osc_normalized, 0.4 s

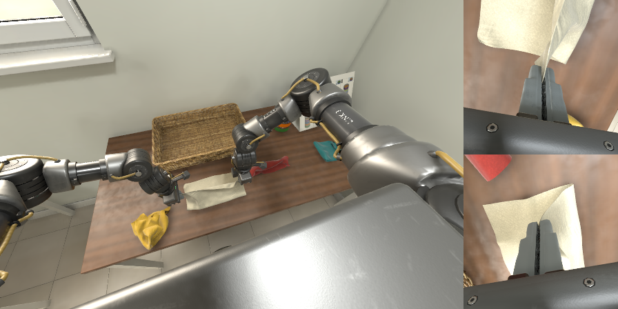R 441 -177 102, 7 0 -100, -100 3 -7, 2. L 449 104 101, 7 -17 -98, -100 1 -7, 2. Base. Camera 120 -23 784, 56 -19 -81, -32 -95 0

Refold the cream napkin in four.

[0.217, -0.005, -0.176, -0.004, 0.041, -0.003, 1.00, 0.216, -0.003, -0.175, 0.001, 0.042, -0.002, 1.00, 0.000, 0.000, 0.000]
